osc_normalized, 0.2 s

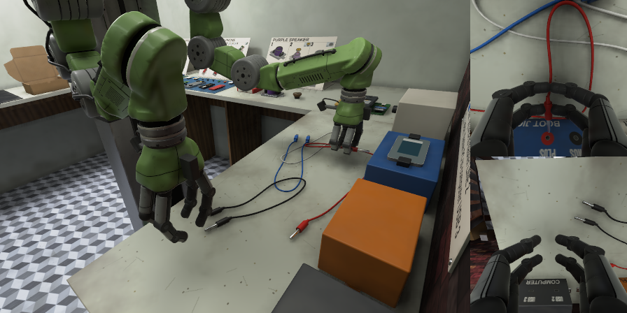R 423 -269 958, 0 0 -100, 0 100 0, 21, tips 18 -19 147, 18 19 147, -18 19 147, -18 -19 147. L 519 244 885, 0 0 -100, 2 100 0, 0, tips 18 8 131, 18 -4 131, -18 -11 129, -18 11 129. Base. Camera 695 -443 1244, -57 66 -48, 78 63 -7

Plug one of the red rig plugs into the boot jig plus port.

[0.000, 0.000, 0.000, 0.000, 0.000, 0.000, 0.66, 0.000, 0.000, 0.000, 0.000, 0.000, 0.000, 0.000, 0.000, 0.000, 0.000, 0.000, 0.000, 0.039, 0.000, 0.012, -0.007, 0.064, -0.020, 1.00, 0.000, 0.000, 0.000, 0.000, 0.000, 0.000, 0.000, 0.000, 0.000, 0.000, 0.000, 0.000, 0.000, 0.000, 0.000]
